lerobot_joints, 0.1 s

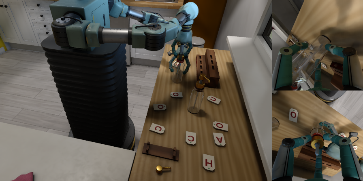R joints 88 -4 -82 66 -136 120 119, 530 91 177, -1 0 -100, 1 100 0, 40, tips 0 -28 145, 26 10 146, -22 18 146. L joints 59 39 -66 84 -99 78 96, 532 107 57, -4 -69 -72, 4 72 -69, 58, tips 0 32 145, 32 -19 146, -37 -19 146. Torso joints 365. Base. Camera 513 -875 701, -19 74 -64, 97 24 0
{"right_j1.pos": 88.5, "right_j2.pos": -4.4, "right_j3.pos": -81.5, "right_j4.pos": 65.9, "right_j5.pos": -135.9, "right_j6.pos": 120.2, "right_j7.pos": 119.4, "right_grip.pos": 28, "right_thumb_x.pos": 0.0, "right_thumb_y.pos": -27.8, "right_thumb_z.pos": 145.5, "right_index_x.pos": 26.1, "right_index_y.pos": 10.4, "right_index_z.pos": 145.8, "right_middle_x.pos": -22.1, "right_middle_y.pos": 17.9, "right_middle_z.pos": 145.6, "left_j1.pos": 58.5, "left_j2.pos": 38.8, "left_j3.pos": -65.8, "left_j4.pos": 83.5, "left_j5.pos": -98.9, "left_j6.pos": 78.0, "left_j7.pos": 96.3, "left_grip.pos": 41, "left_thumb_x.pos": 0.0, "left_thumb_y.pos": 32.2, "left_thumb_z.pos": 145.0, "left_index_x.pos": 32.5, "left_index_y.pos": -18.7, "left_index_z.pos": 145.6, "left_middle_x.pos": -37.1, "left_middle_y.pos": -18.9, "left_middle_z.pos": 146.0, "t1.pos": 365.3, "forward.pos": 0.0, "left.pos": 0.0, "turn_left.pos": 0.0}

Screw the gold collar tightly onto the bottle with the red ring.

{"right_j1.pos": 92.4, "right_j2.pos": -3.4, "right_j3.pos": -80.9, "right_j4.pos": 67.9, "right_j5.pos": -134.9, "right_j6.pos": 122.2, "right_j7.pos": 118.7, "right_grip.pos": 28, "right_thumb_x.pos": 0.0, "right_thumb_y.pos": -27.8, "right_thumb_z.pos": 145.5, "right_index_x.pos": 26.1, "right_index_y.pos": 10.6, "right_index_z.pos": 145.8, "right_middle_x.pos": -22.2, "right_middle_y.pos": 17.6, "right_middle_z.pos": 145.4, "left_j1.pos": 58.4, "left_j2.pos": 38.8, "left_j3.pos": -65.7, "left_j4.pos": 83.6, "left_j5.pos": -98.8, "left_j6.pos": 77.9, "left_j7.pos": 96.3, "left_grip.pos": 30, "left_thumb_x.pos": 0.0, "left_thumb_y.pos": 30.3, "left_thumb_z.pos": 144.7, "left_index_x.pos": 14.1, "left_index_y.pos": -18.4, "left_index_z.pos": 141.2, "left_middle_x.pos": -15.4, "left_middle_y.pos": -11.3, "left_middle_z.pos": 139.7, "t1.pos": 365.4, "forward.pos": 0.1, "left.pos": 0.2, "turn_left.pos": 0.0}
